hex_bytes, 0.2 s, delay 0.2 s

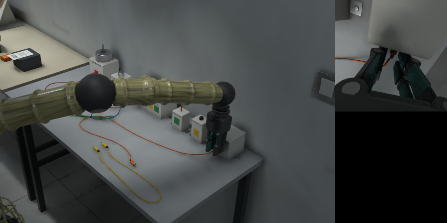R 198 947 1271, -5 100 -6, 68 -1 -73, 23. Base. Camera 1005, 1 53 85, 100 -2 0

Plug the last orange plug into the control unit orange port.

7487977598147FE8F6C4B7FE8007FD
